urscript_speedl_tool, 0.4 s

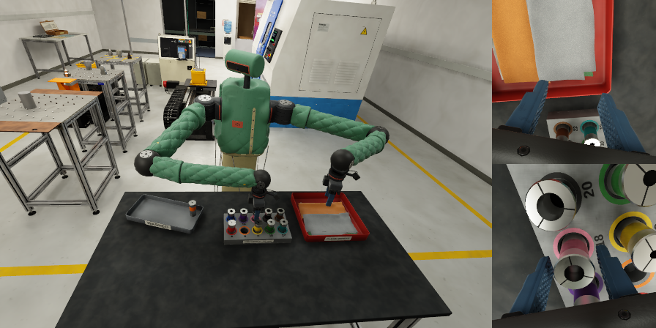R 108 823 801, 0 100 1, 4 1 -100, 48. L 422 690 786, 0 100 0, -22 -1 -98, 56. Base. Camera 1747, 4 56 83, 100 -7 0

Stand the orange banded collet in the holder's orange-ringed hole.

speedl(in_tool([0.001, 0.000, -0.029, 0.00, 0.00, 0.00]), a=5) # right
rq_move(143) # right
speedl(in_tool([0.000, 0.000, 0.000, 0.00, 0.00, 0.00]), a=5) # left
rq_move(125) # left
set_base([0.000, 0.000, 0.000])
